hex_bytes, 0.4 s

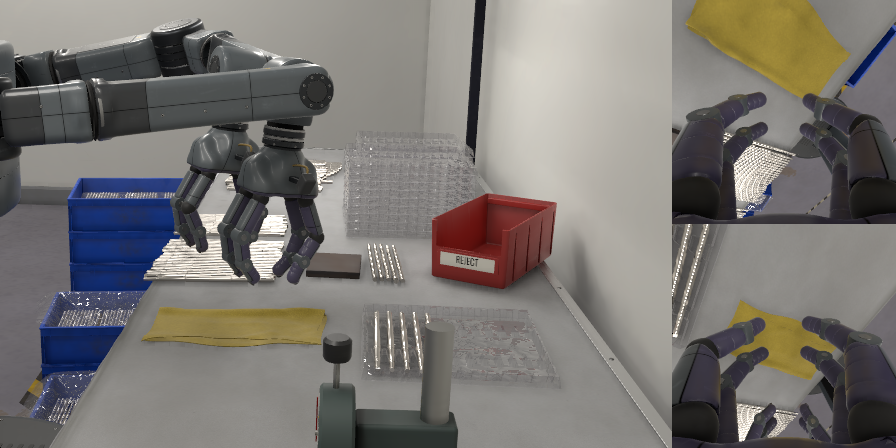R -87 404 1304, -10 99 -9, -85 -13 -51, 45, tips 22 -32 176, 22 32 176, -22 32 176, -22 -32 176. L -179 403 1450, -11 99 -9, -85 -14 -51, 44, tips 22 32 176, 22 -32 176, -22 -32 176, -22 32 176. Camera 521, 1 25 97, 100 -3 0

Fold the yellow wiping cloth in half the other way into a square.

84095A86A8B97A5B28B3780080080080080080080080080080080080087470282B8C07A2B24B47800800800800800800800800800800800800
